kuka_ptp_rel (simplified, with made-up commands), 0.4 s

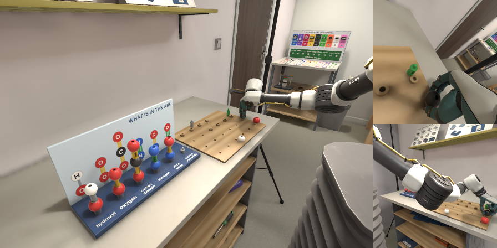R joints 4 52 73 17 -69 74, 370 -688 37, 0 0 -100, 21 -98 0, 29, tips 15 24 124, 25 67 126, 6 67 125, -10 40 61, -21 40 55. Torso joints 402. Base. Camera 338 391 520, 29 -84 -46, -95 -32 -2

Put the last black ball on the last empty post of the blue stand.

PTP_REL {A1 -0.24, A2 -0.82, A3 7.73, A4 -1.09, A5 -5.67, A6 0.55}
GRIP(14.0)
SET_thumb({thumb_x -1.2, thumb_y -8.1, thumb_z 3.2})
SET_index({index_x 0.0, index_y 4.3, index_z 1.2})
SET_middle({middle_x 0.3, middle_y 4.6, middle_z 1.4})
SET_ring({ring_x 0.2, ring_y 0.9, ring_z -3.2})
SET_little({little_x -0.9, little_y 0.7, little_z -2.6})
